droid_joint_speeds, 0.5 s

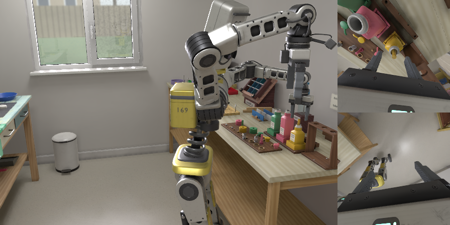R joints 9 137 17 96 141 -105 17, 302 -354 1331, 0 0 -100, 0 -100 0, 110. L joints 102 58 -105 85 -83 86 -97, 488 360 1032, 0 0 -100, 84 -54 0, 62. Torso joints 474. Base. Camera 105 -1325 1534, -18 94 -28, 98 18 -1

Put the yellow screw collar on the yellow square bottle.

[0.00, 0.00, 0.00, 0.00, 0.00, 0.00, 0.00, 0.00, 0.11, 0.65, 0.02, 0.65, -0.13, 0.12, 0.95, 0.44, 0.000, 0.000, 0.000, 0.000]
